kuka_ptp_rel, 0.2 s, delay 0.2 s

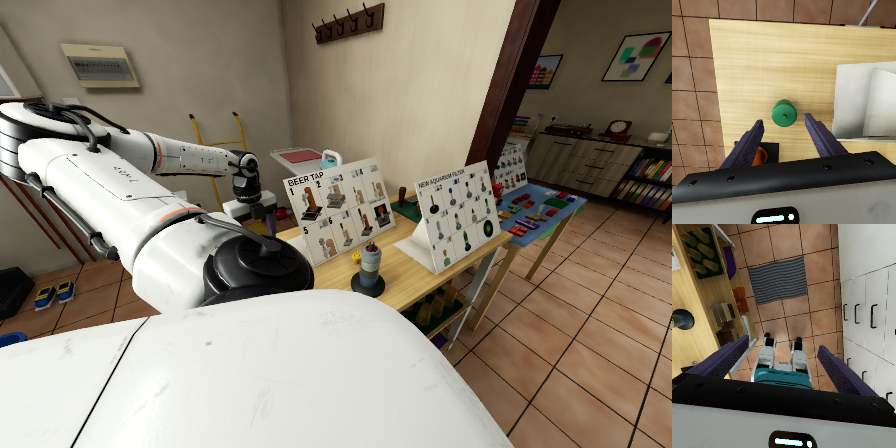R joints 137 3 -98 75 136 -97 72, 371 41 374, 0 0 -100, 0 -100 0, 128. L joints 66 145 -95 98 -72 69 -111, -6 666 96, 0 0 -100, 86 50 0, 76. Torso joints 393. Base. Head 77 32. Camera 91 87 523, 20 82 -53, 97 -23 0

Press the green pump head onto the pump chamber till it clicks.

R: PTP_REL {A1 0.00, A2 -0.10, A3 0.00, A4 -0.10, A5 0.00, A6 -0.03, A7 0.00}
L: PTP_REL {A1 0.71, A2 -0.83, A3 -2.01, A4 -0.20, A5 -0.78, A6 -1.62, A7 0.20}
